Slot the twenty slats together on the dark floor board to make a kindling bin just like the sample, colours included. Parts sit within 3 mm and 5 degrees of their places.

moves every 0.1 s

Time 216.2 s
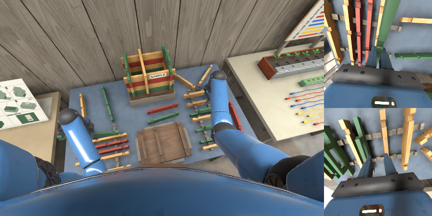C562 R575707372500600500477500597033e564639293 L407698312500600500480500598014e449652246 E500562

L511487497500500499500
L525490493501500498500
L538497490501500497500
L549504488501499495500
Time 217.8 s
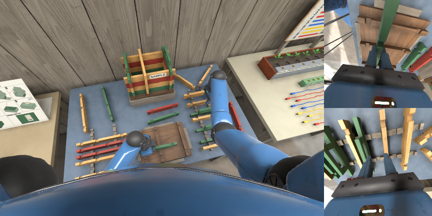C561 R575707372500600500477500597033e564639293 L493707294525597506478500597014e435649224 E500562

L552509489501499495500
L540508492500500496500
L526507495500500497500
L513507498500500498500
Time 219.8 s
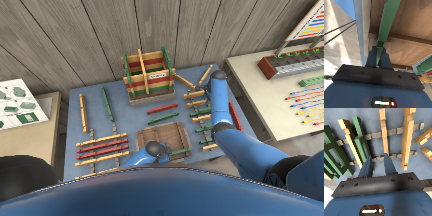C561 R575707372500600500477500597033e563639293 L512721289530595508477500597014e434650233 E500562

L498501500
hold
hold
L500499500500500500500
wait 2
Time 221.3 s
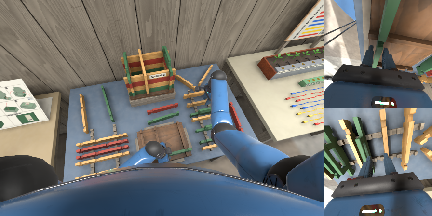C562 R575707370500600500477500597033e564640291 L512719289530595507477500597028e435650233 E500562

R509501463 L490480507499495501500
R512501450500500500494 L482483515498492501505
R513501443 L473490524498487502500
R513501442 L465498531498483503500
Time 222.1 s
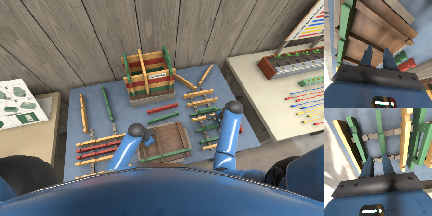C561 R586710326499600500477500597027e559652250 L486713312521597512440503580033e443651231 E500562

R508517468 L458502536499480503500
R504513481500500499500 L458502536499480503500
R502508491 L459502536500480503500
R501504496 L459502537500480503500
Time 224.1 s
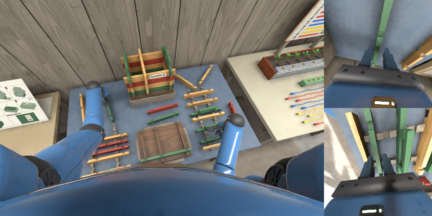C562 R588716315500600500477500597027e556652242 L405717382488595527408500460033e435638292 E500562

L499499501501499501500
hold
L501500500500500500500
hold
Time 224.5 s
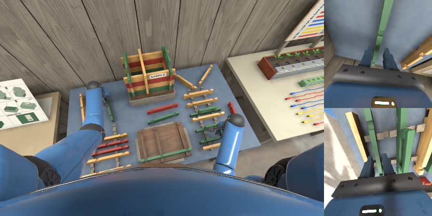C561 R588716315500600500477500597027e555652242 L405717382487595528409500459033e435638293 E500562

L500501500
L501505499
L503510498
L502514499
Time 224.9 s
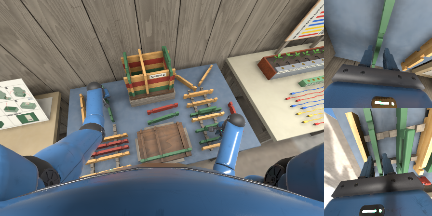C561 R588716315500600500477500597027e555652242 L406720382488595528409500460033e435638293 E500562

L501516500
L500514500
L500509500
L500504499
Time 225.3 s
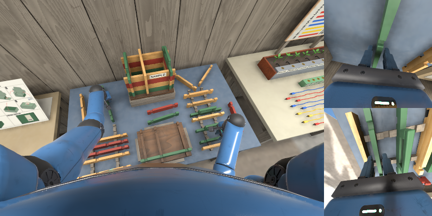C561 R588716315500600500477500597027e555652242 L406726382488595528409500460033e434636296 E500562

hold
hold
L500500500500500500467
hold
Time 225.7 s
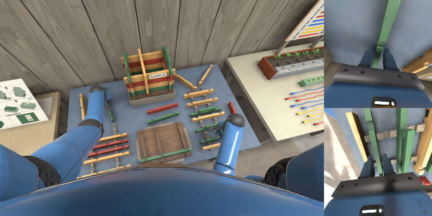C561 R588716315500600500477500597027e555652242 L406726382488595528409500460033e434636296 E500562

hold
hold
hold
hold
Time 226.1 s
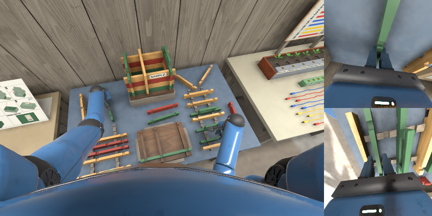C561 R588716315500600500477500597027e555652242 L406726382488595528409500460014e434636296 E500562

hold
hold
L500490500
L500480497500501500500
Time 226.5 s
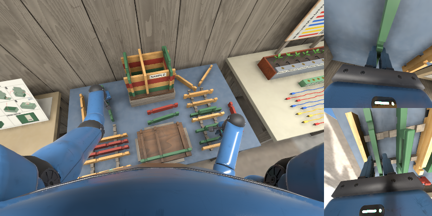C562 R588716315500600500477500597027e556652242 L406723382488595528408500460014e434637295 E500562

L502476487499504500500
L504475476498507500500
L507480461498510500500
L508487449497514500500
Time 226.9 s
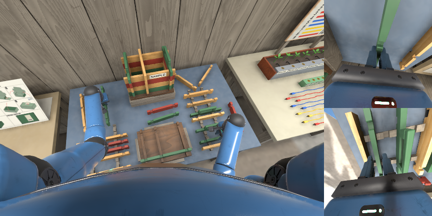C562 R588716315500600500477500597027e555652242 L408714368491596527404499472014e438645280 E500562

L509491444496516500500
L509493444497516500500
L509496444497516500500
L510498445497516500500
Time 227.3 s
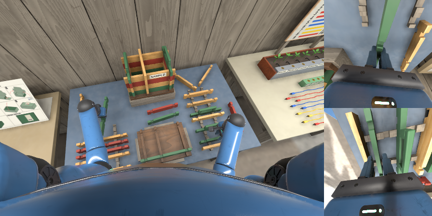C561 R588716315500600500477500597027e555652242 L412711344497597524400498496014e444651258 E500562

L513498451497516500500
L519499460497516500500
L531499476497517499500
L543499490498519499500
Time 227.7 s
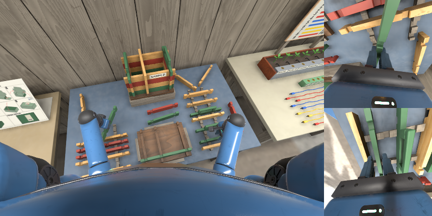C561 R588716315500600500477500597027e555652243 L423710330503598520403499522014e450652244 E500562

L550498497498521499500
L552498500499522498500
L554498500499522498500
L554498500500521498500
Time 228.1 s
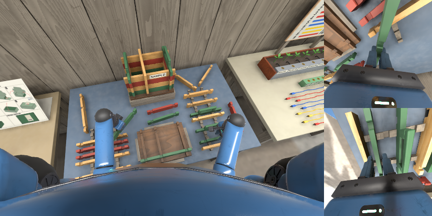C561 R588716315500600500477500597027e555652242 L446709329510598516415500553014e450652240 E500562

L554497501500521497500
L554497501501522497500
L554498501501522497500
L554500501501522496500
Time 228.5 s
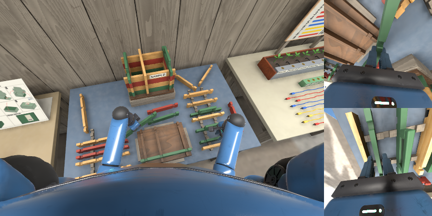C561 R588716315500600500477500597027e555652242 L470708329519597512437502578014e449652242 E500562

L554501501502521496500
L554501501502521496500
L553502500502521496500
L549503501503519496500
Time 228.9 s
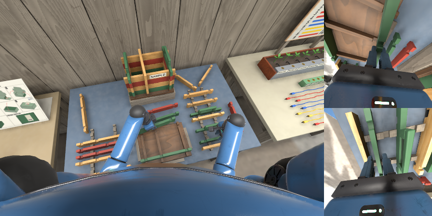C561 R588716315500600500477500597027e555652242 L493710329527596508465502594014e450652248 E500562

L538504501503515497500
L525504501502510498500
L512506501
L503507500500501499500
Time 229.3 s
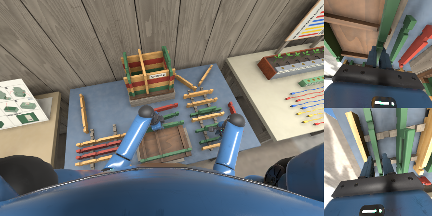C561 R588716315500600500477500597027e555652242 L503712329530595507477500597014e452652252 E500562

L500505500
hold
L500500500
L500500500
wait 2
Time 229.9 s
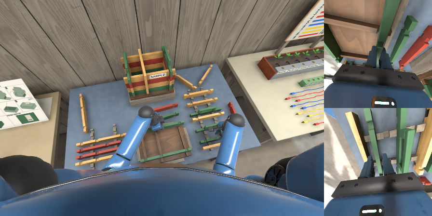C561 R588716315500600500477500597027e555652242 L503713329530595507477501597014e452652252 E500562

R500505499 L500502499
R501511497500501500500 L500505497501500500500
R501515498 L501507497
R501518499 L501508499
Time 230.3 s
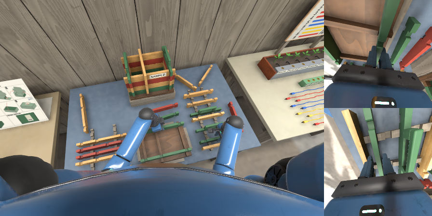C561 R589721315500600500478500598027e555652242 L503716328530595507477500597014e452652252 E500562

R500515500 L500510500
R500510500 L500511500
L500509500
R500501500 L500506500
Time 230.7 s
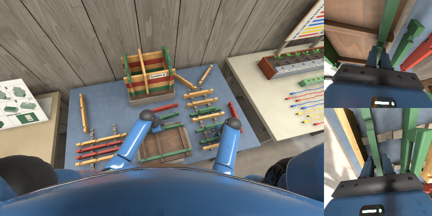C562 R589725314500600500478500598027e556652243 L503720328530595507477500597014e452652252 E500562

hold
hold
R500500500500500500473 L500500500500500500514
hold
R500499500
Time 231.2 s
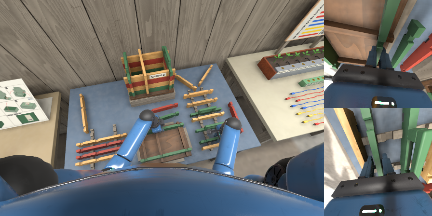C561 R589725314500600500478500598023e556652243 L503721329530595507477500597014e452652252 E500562

hold
hold
hold
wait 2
R499491500500499500500 L500492500
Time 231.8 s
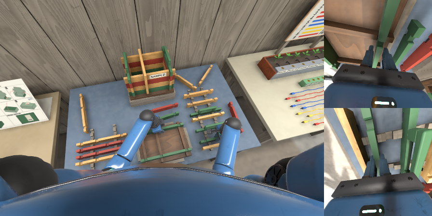C561 R589725314500600500478500598014e556652243 L503721329530595507477500597028e452652252 E500562

R497481500500497500500 L500484502499500501500
R490472500500492500500 L500481507499499503500
R482466500500486500500 L501482515498498506505
R475466500499480500500 L503491527497496510500
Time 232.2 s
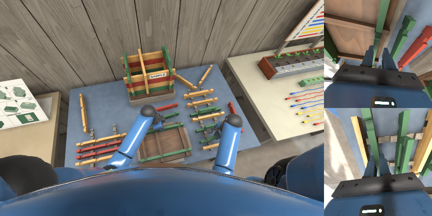C561 R584714315501600500466500594014e555652240 L503713332526596506476500597028e454652256 E500562

R471469501499475501500 L505502536496495513500
R468476502499473501500 L505509537495495514500
R466483502500472501500 L504510532496496512500
R464490501500470501500 L502508523498497509500
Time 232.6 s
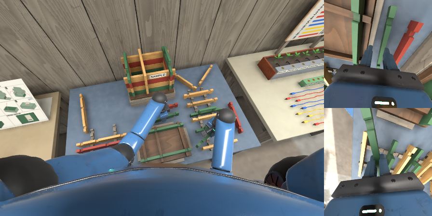C562 R570703315501600500432501573014e555652237 L505716347506600501469501595033e465646276 E500562

R463497500500469501500 L501506513499498506500
R463501500500469500500 L500503505
R463503500500469500500 L500501502
R463505500500470501500
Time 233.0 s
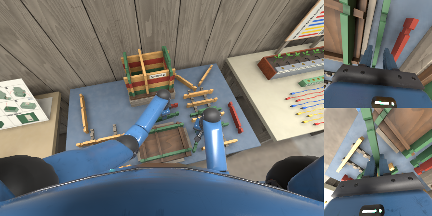C561 R554702315501600500406501534014e557652236 L505718351501600499467501594033e468643282 E500562

R463506501500470501500 L500500501
R464507502500470501500 L500500501500500501500
R467506502500472501500
R475506501500479501500
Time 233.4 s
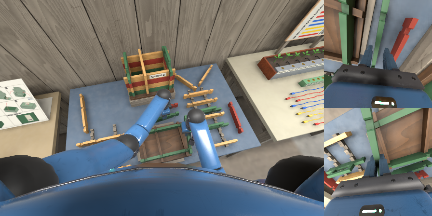C561 R539705316501600500401501489014e559652239 L505718351500600500467500594033e469642282 E500562

R484506500500487500500
R492507500500494500500
R498507500
R500505500
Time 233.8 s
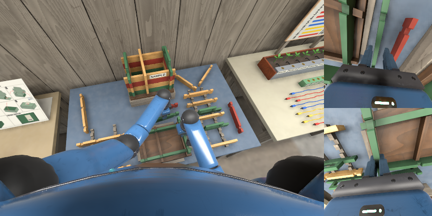C561 R534708316500600500403500477014e559652240 L505718351500600500467500594033e469642283 E500562

R500502500
R500501500
hold
hold
hold
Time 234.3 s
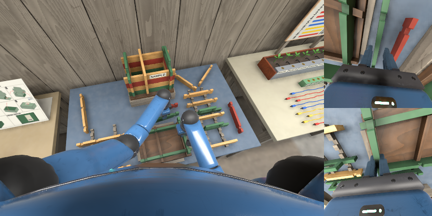C561 R534709316500600500403500477014e559652240 L505718351500600500467500594033e469642283 E500562

R500502498 L501505498
R501504497 L501511496501500499500
R501507498500500501500 L501515497
R500509499 L500517499500500500500
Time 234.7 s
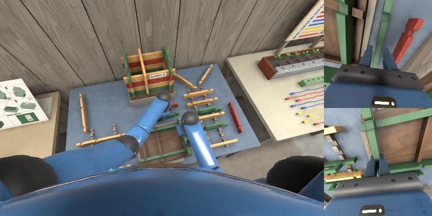C561 R534711315500600500403500478014e559652239 L506723350501600500467500594033e469643282 E500562

R500510500 L500514500
R500510500 L500510500
R500509500 L500505500
R500506500
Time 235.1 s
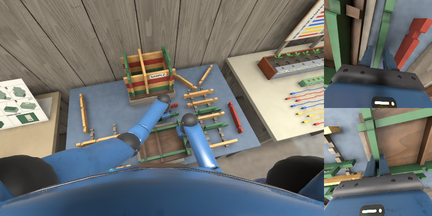C562 R534716315499600500403499477014e559652239 L506727350500600500467500594033e470641284 E500562

R500503500
hold
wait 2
R500500499500500500515 L500500500500500500467
hold
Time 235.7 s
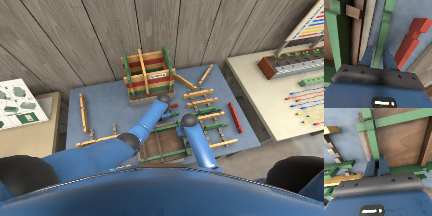C561 R535716315500600500403500477014e559652239 L506727350500600500467500594033e470642284 E500562

hold
hold
hold
hold
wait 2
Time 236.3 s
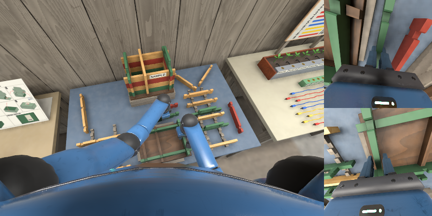C561 R535716315500600500403500477029e559652239 L506727350500600500467500594014e470642284 E500562

R500490501 L500490500
R501481502500502500500 L499479499500499500500
R506479505500506500500 L497469495500496500500
R512481509500512500493 L494462490500491500500
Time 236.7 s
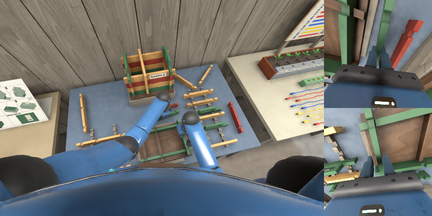C562 R536710316499600500402499482029e559652239 L505719349501600500464500593014e468644280 E500562

R519487516500520500500 L489462482499484500500
R526494521499526499500 L484468474499478500500
R529498524499529499500 L481480470499474500500
R530499525500530499500 L479491468499471501500
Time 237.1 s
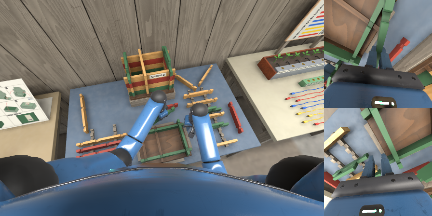C561 R546706325499600499402500519022e557652246 L499705339501600500437500578014e461649268 E500562

R530498525500530499500 L479497466499470501500
R530498524500530499500 L479499466499471500500
R530498524501530499500 L479500466500471500500
R530498524501530499500 L479500466500470500500
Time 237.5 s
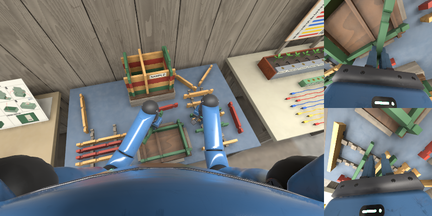C561 R560706336500600499421500561022e557652257 L489704324500600500409500542014e453652253 E500562

R530499524500530500500 L479500466499471500500
R530499524500529500500 L480500467499471500500
R529499524500528499500 L481501468499472501500
R527500522500527499500 L482502470500474501500
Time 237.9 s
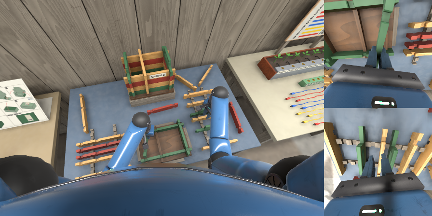C561 R573706347500600499456501590022e561649268 L480704309500600500400500499014e445652238 E500562

R521501517501521499500 L486505477500480500500
R513503511501513499500 L491508486500487500500
R506506505500506500500 L496508493
R502507501 L499507498500499500500
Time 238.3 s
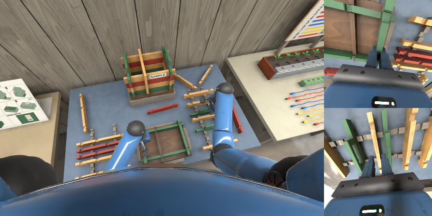C561 R580707352500600499477501597022e563648275 L476707302500600500403500477014e442651230 E500562

R500505500 L500505500
R500503500 L500503500
L500501500
hold
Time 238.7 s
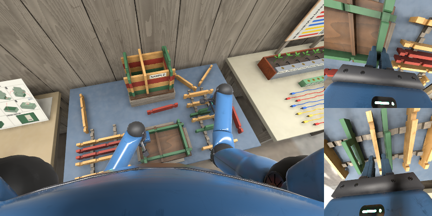C561 R580709352500600499477501597022e563648274 L476709302500600500403500477014e442651230 E500562

hold
hold
R500505498501500500500 L500502499
R501511497 L500505498
R501518497 L500507498
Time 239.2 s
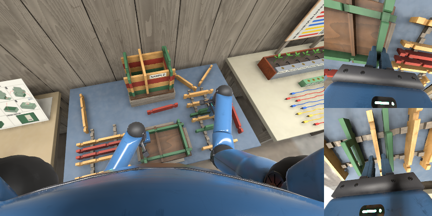C561 R580711351500600500477500597022e563648273 L476710302500600500403500477014e441651230 E500562

R500523499 L500508499
R500526500 L500510500
R500524501 L500510500
R500518500 L500509500
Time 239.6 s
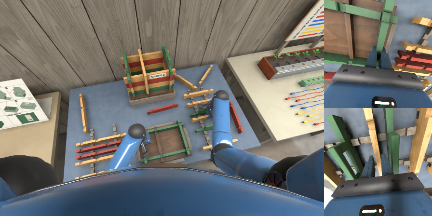C561 R580722351500600500477500597022e563647275 L476715302500600500403500477014e441651230 E500562

R500511500 L500506500
L500503500
hold
hold
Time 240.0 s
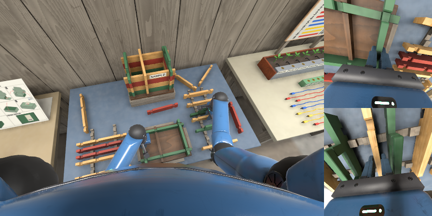C561 R580725351500600500477500597022e563647276 L476716302500600500403500477014e441651230 E500562

hold
R500500500500500500478 L500500499500500500515
hold
L500500500
